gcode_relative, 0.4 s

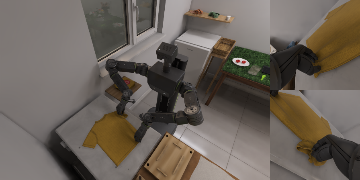R 459 -160 863, 0 0 -100, 100 -7 0, 0, tips 14 39 102, 18 50 105, 3 47 103, -10 45 102, -24 46 92. L 543 88 864, 10 -1 -99, -99 7 -10, 19, tips 12 -24 104, 18 -56 105, 4 -56 105, -10 -55 102, -23 -57 92. Base. Camera 876 364 1843, -52 -45 -72, -63 77 -3

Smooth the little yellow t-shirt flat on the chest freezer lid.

T2 G91 G1 X-11.9 Y0.6 Z0.6 A-0.4 B-2.3 C0.0 S25.8
T2 M100 (thumb) 0.3 1.1 -0.2
T2 M100 (index) 0.0 1.3 -0.1
